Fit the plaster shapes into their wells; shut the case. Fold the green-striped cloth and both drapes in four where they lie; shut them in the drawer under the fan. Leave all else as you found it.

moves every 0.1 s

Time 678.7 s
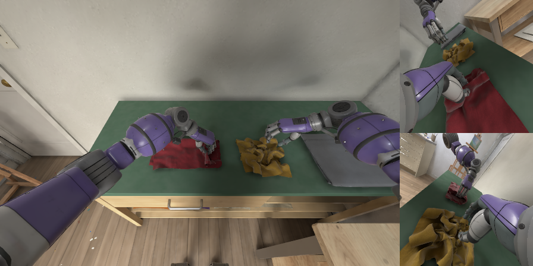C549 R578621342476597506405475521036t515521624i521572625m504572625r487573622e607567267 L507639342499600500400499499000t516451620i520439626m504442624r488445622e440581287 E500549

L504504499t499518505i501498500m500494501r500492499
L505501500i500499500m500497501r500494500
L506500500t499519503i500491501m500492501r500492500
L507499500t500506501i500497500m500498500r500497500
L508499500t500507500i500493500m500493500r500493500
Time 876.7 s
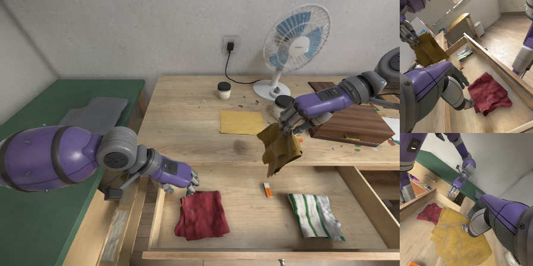C549 R564578316481598500402481501000t515543622i516557625m503556624r487552621e622544251 L487611289500600500400500501036t515479624i521428625m504427625r487427622e393553269 E500549

R495502490500500502500
R492502483500500503500
R490503479500500504500
R489503478500500505500
R489504478500500505500
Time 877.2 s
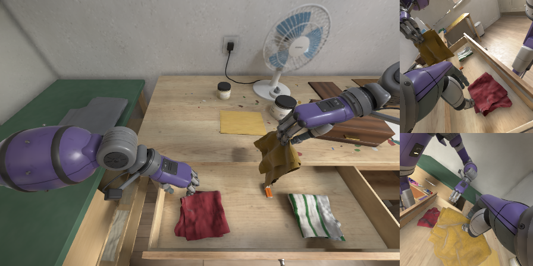C549 R560579307475597500403475501000t515543622i516557625m503556624r487552621e625541244 L487611289500600500400500501036t515479624i521428625m504427625r487427622e393553269 E500549

R489504478500500505500
R489504478500499505500
R489505479500499505500
R489507480500500505500
R488510483500500506500
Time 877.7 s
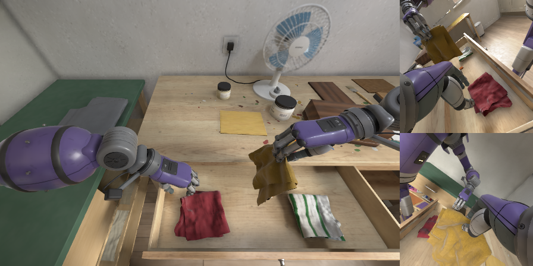C549 R553582296467594500406467500000t515543622i516557625m503556624r487552621e627536236 L487611289500600500400500501036t515479624i521428625m504427625r487427622e393553269 E500549

R487513485500500507500
R487515487500500507500
R487517488499500507500
R487517488500500507500
R486518488500500508500
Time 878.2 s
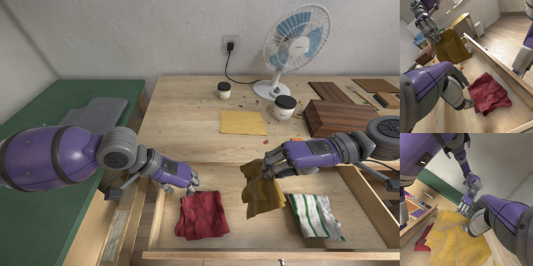C549 R546589289455589500411455500000t515543622i516557625m503556624r487552621e627536234 L487611289500600500400500501036t515479624i521428625m504427625r487427622e393553269 E500549

R487517489500500507500
R487518489500500507500t504525488
R487519489500500507500
R488520491500500507500
R489522494500500507500
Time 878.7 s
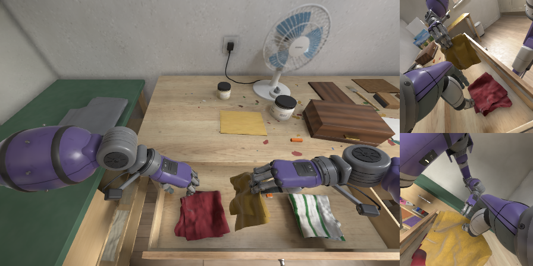C549 R539599283444583500417444500000t515543622i516558625m503556624r487552621e626543234 L487611289500600500400500501036t515479624i521428625m504427625r487427622e393553269 E500549

R490522496500500507500
R491523497500500507500
R491524498500500507500
R492521499500500507500
R494518499500500506500
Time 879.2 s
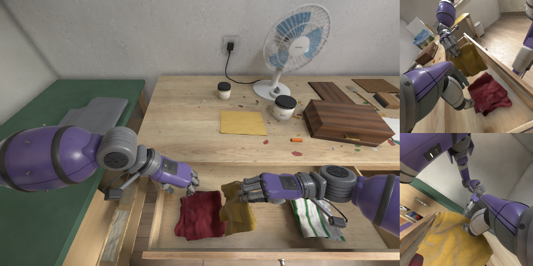C549 R533611282433574500426433500000t515543622i516558625m503556624r487552621e623555236 L487611289500600500400500500036t515479624i521428625m504427625r487427622e393553269 E500549

R495513499500500504500
R496509499500500502500
R498505500
R500502500
hold
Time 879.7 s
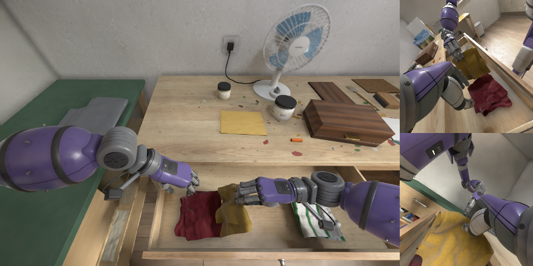C549 R531615282430571500429430500000t515543622i516558625m503556624r487552621e621560236 L487611289500600500400500500036t515479624i521428625m504427625r487427622e393553269 E500549

hold
hold
hold
R500500500500500501500
hold
hold
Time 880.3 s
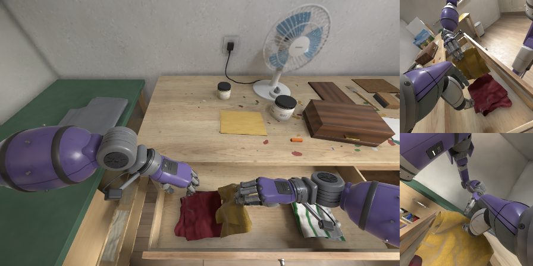C549 R532615282430571500429430500000t515543622i516558625m503556624r487552621e621560236 L487611289500600500400500500036t515479624i521428625m504427625r487427622e393553269 E500549

hold
R500503499e498505497
R500507499e496510496
R500512500500499500500e494513497
R500515501e493516498
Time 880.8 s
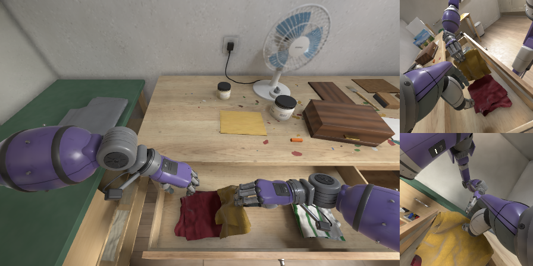C549 R531619281429571499429429500000t515543622i516558625m503556624r487552621e619564235 L487611289500600500400500500036t515479624i521428625m504427625r487427622e393554269 E500549

R501514501500498500500e493515498
R503514500500498499500e494513498
R507511501e496507498
R510510500500499499500e497505497
R512508500e498504496
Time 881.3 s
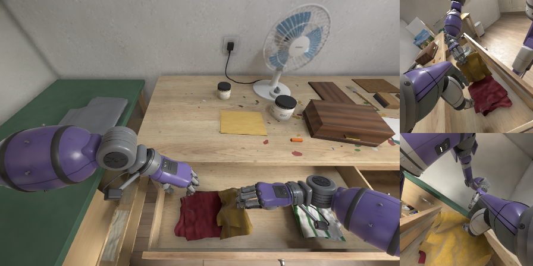C549 R535625281430572498428430498000t515543622i516558625m503556624r487552621e617569233 L487611289500600500400500500036t515479624i521428625m504427625r487427622e393553269 E500549

R514507500500498499500e499503497
R515507500e500500499
R515507501500499499500
R514507500500499499500
R513507500500498498500
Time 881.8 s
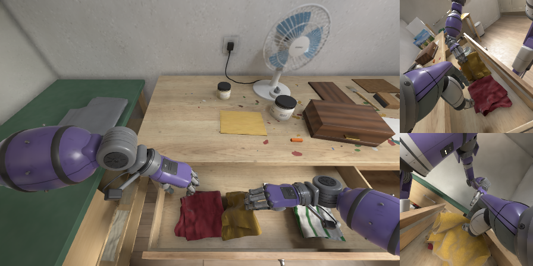C549 R542628281431573496427431496000t515543622i516558625m503556625r487552621e616570233 L487611289500600500400500500036t515479624i521428625m504427625r487427622e393553269 E500549

R514507500
R514507501500499498500
R514508500500499498500
R514508500501499498500
R513508500501499498500
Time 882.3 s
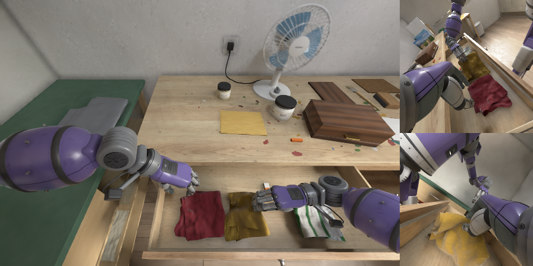C549 R550632282434575495425434494000t515543622i516558625m503556625r487552621e616570233 L487611289500600500400500501036t515479624i521428625m504427625r487427622e393553269 E500549

R513509500500499498500
R512510500500499498500
R511510500500499498500
R510509500500499498500
R508508500500499498500
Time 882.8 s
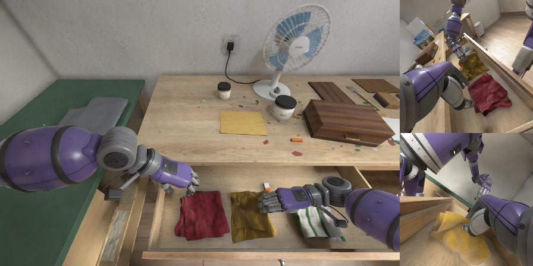C549 R556637281437577494423436492000t515543622i516558625m503556625r487552621e615571234 L487611289500600500400500501036t515479624i521428625m504427625r487427622e393553269 E500549

R506506500
R505504500500499499500
hold
hold
hold
R502503501
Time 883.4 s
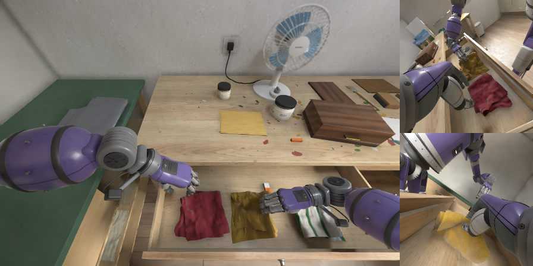C549 R558639281438578493422437492000t515543622i516558625m503556625r487552621e615572235 L487611289500600500400500500036t515479624i521428625m504427625r487427622e393553269 E500549

R504506501500500498500
R506510501501500497500
R508511501501500497500
R508513501500501497500
R507513501500500497500
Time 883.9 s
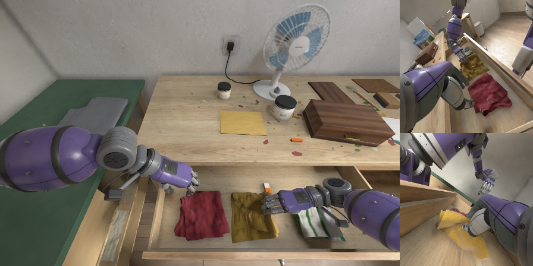C549 R561645282442581494419441492000t515543622i516558625m503556624r487552621e614574235 L487611289500600500400500501036t515479624i521428625m504427625r487427622e393553269 E500549

R507514500500500497500t504525487e497503505
R506513500501500497500
R505515500501500497500
R504514500500500497500
R503513500500500497500
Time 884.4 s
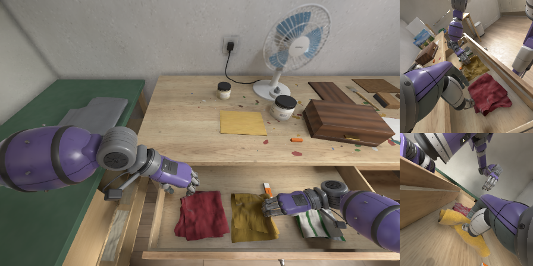C549 R565652282446584494417446491000t515543622i516558625m503556624r487552621e611576238 L487611289500600500400500500036t515479624i521428625m504427625r487427622e393553269 E500549

R502511500
R501509500500500498500
R501506500500500498500
R500503500
hold
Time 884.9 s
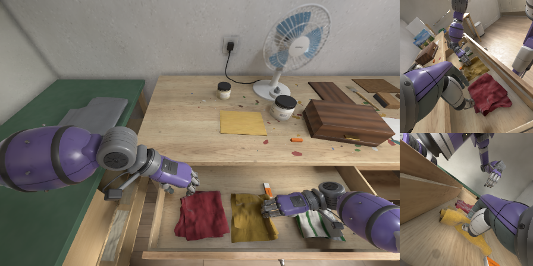C549 R565656282448585495415448491000t515543622i516558625m503556624r487552621e610578238 L487611289500600500400500501036t515479624i521428625m504427625r487427622e393553269 E500549

hold
hold
Rt503522489i504481493m501493497
R499501500t502510496i504488496m501497499r500503500
R499501500500500499500t500494501i502501499m500504500r500508500
R499501499t498492502i499502500m500503500
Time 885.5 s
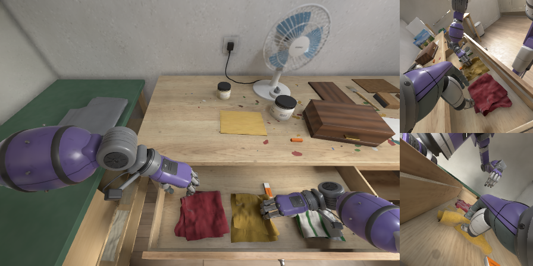C549 R565656282449586495415448491002t517541623i520557625m504558625r487556621e610578238 L487611289500600500400500500036t515479624i521428625m504427625r487427622e393553269 E500549

R500500499500500499500t498485502i500509500m500509500r500511500
R501500500500500498500t498491502i501505501m500503501r500504500
R503500500t499491500i500507500m500507500r500507500
R505500500500500499500t500498500i500501500m500501500r500502500
R507500501501500498500t500494500i500506500m500507500r500507500
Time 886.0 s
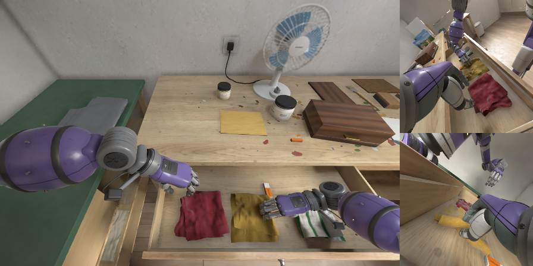C549 R566656282451587495414450491022t515528624i521565625m504565625r487566621e610577238 L487611289500600500400500501036t515479624i521428625m504427625r487427622e393553269 E500549

R508499501501500497500t500499500i500502500m500502500r500502500
R509498501500500497500t500494500i500507500m500507500r500507500
R511497501500500498500t500498500i500501500m500501500r500501500
R512495501500500497500t500495500i500504500m500504500r500505500
R511492501500500496500
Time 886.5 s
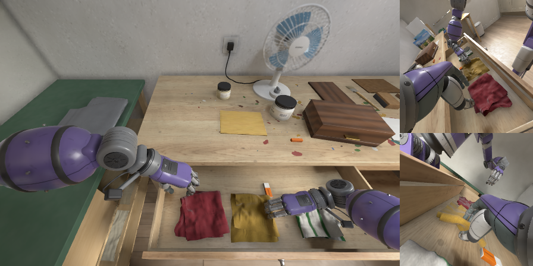C549 R572655282456589495411455491033t515523624i521571625m504571625r487572621e613575237 L487611289500600500400500501036t515479624i521428625m504427625r487427622e393553269 E500549

R509488501501501495500i500503500
R507484500501502494500i500501500r500501500
R504479499501503492500r500499500e519470492
R501474499500504490500t500501500r500498500
R498471499500504488500t501506499i500497499m500499499
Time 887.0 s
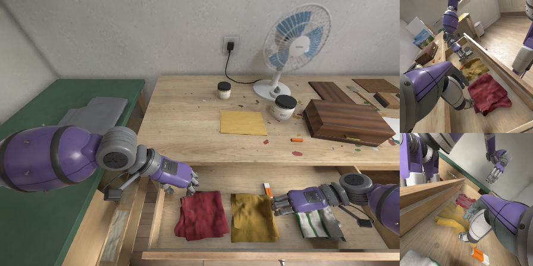C549 R575644282470595498405469495036t515521624i521573625m504572625r487572621e621561234 L487611289500600500400500501036t515479624i521428625m504427625r487427622e393553269 E500549

R495468499500504487500t500503500i500498500m500498500r500498500
R491467499500505487500t501505499i500497500r500497500
R488466499501505488500t501512497i500493499m500496499r500496500
R487468499500505488500t500502500i500497500m500496500
R488473500499505490500t500502500i500498500m500499500r500496500
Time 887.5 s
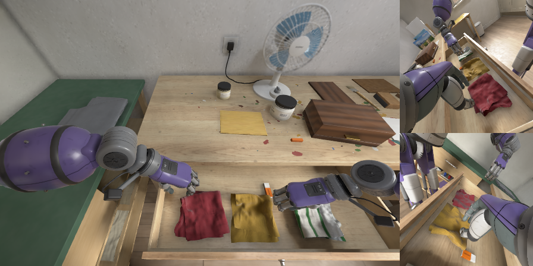C549 R570627282493600500400493503022t516531623i521566625m504568625r487568621e627541231 L487611289500600500400500501036t515479624i521428625m504427625r487427622e393553269 E500549

R491479500499505492500t501509498i500494499m500497500
R494485500500503494500t500499501i500499500m500498500
R497492500500502497500t500506499i500496499m500497500
Rt499493502i500502501m500499501
hold
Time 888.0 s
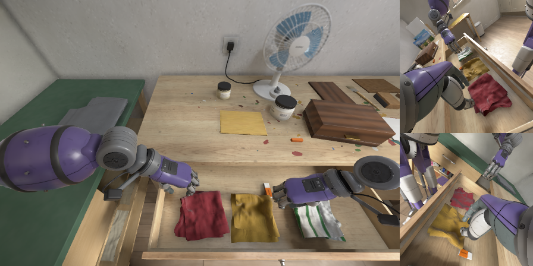C549 R568622282500600500400500508017t515532623i521564625m504566625r487566621e628536231 L487611289500600500400500501036t515479624i521428625m504427625r487427622e393553269 E500549

Ri500502501
hold
R500501500502502499500
R501502501504505499500t500501500m500499500r500499500
R503503501506509498500i500499500
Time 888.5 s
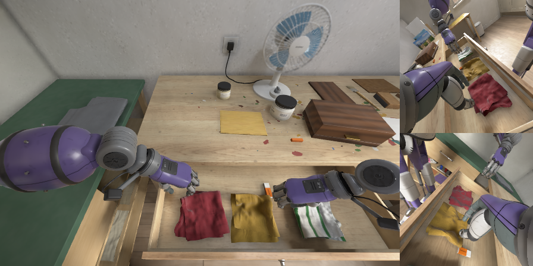C549 R569622283501600504401501513021t515529624i521565625m504565626r487565621e628535230 L487611289500600500400500501036t515479624i521428625m504427625r487427622e393553269 E500549

R503504500508511498500i500498500m500498500r500499500
R503504500509511498500t500504499i500497499m500498499r500499500
R503503501509511498500t500501500i500498500m500498500r500499500
R503503501508511497500t500504499i500498499m500498499r500499500
R503503500507510497500t501509498i500495499m500497499
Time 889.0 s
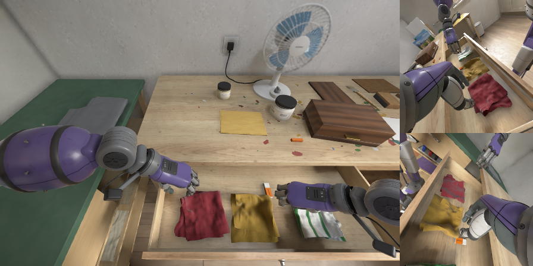C549 R571624283508598518406502533015t515532624i521562625m504562625r487564621e628527229 L487611289500600500400500500036t515479624i521428625m504427625r487427622e393553269 E500549

R502503500507509498500t500499500i500501500m500499500r500499500
R502503500507508499500t500503499i500498500m500499500
R502502500506507498500t499495502i500502501m500501501
R502502499506506497500t500502500i500499500m500499500r500499500
R503503498508505496500t500497501i500501500m500500501
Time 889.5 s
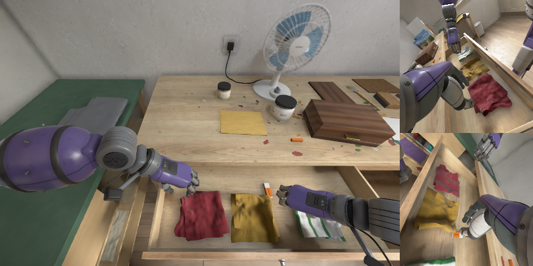C549 R572625283515595528411501545012t515534624i521561625m504561625r487562621e628528225 L487611289500600500400500501036t515479624i521428625m504427625r487427622e393553269 E500549

R504503497510504495500t501506498i500496499m500497499r500498500
R504503495511505494500t500499501i500500501m500499500r500499500
R504503495511505493500t500502500i500499500r500499500
R504503495512505493500t499497502i500501501r500499500
R505504495512505493500t500502500i500498500m500499500
